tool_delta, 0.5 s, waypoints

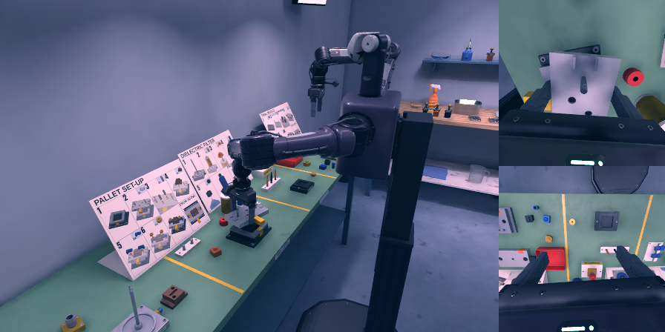R 331 387 1592, 0 100 0, -43 0 -90, 110. L -38 677 1086, -1 100 -1, -70 0 72, 90. Base. Camera 766, -1 39 92, 100 2 0

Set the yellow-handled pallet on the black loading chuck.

R500500500 L498494514500498472486 B500500500
